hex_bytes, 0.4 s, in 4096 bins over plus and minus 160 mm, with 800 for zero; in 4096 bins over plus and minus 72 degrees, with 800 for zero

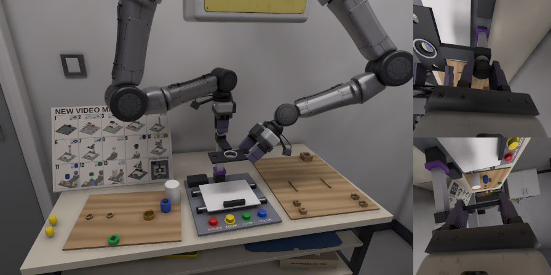R 141 389 752, -69 71 -17, 23 -1 -97, 63. L 56 339 855, 0 100 1, -18 -1 98, 32. Base. Camera 584, 0 41 91, 100 -1 0

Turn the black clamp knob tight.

8008008008008008006558017FB8018007F9CF1C47800800800
